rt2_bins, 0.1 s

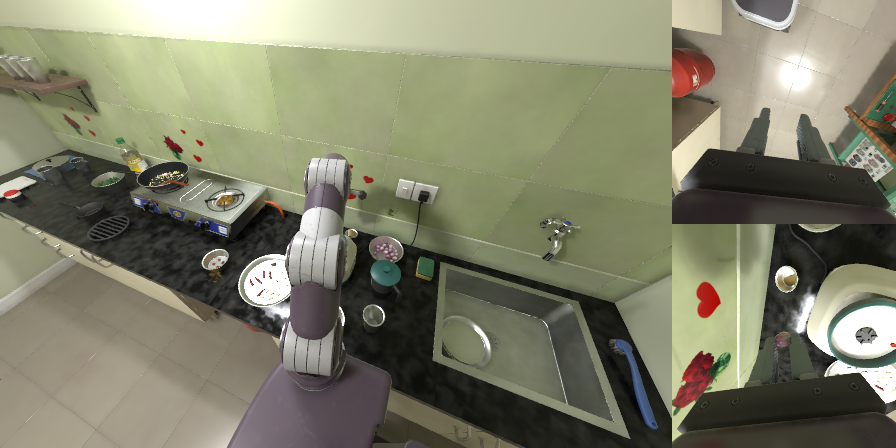R 214 -716 246, 14 -28 -95, -40 86 -32, 21. L 389 220 205, 7 1 -100, -11 99 0, 39. Base. Head -69 46. Camera -29 -77 867, 25 -65 -72, -93 -36 0

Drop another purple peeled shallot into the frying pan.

0 147 129 129 126 128 135 207 128 128 128 128 128 128 149 128 128 128 128 128
